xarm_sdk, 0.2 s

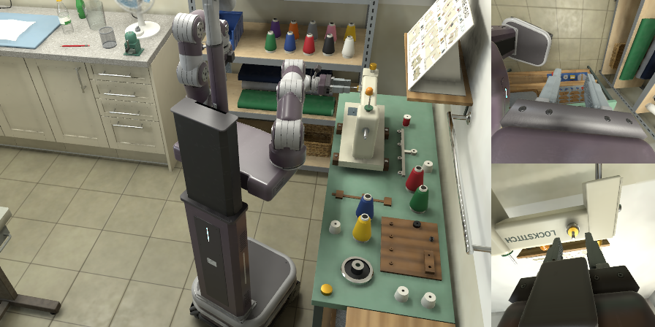R 600 -165 236, 39 -92 0, 92 39 -2, 44. L 299 251 327, 13 3 -99, 97 22 14, 44. Base. Camera -1084 -850 1418, 60 44 -67, 56 -82 -4
right.set_servo_cartesian([599.5, -165.3, 235.9, -92.9, 88.6, -160.0])
right.set_gripper_position(400)
left.set_servo_cartesian([298.6, 251.4, 326.7, 172.1, -0.1, 102.8])
left.set_gripper_position(396)
base.move(0.0, 0.0, 0.0)

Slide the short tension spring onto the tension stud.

right.set_servo_cartesian([598.5, -176.7, 267.8, -111.9, 83.0, -174.7])
left.set_servo_cartesian([298.5, 251.8, 326.7, 172.1, -0.2, 102.8])
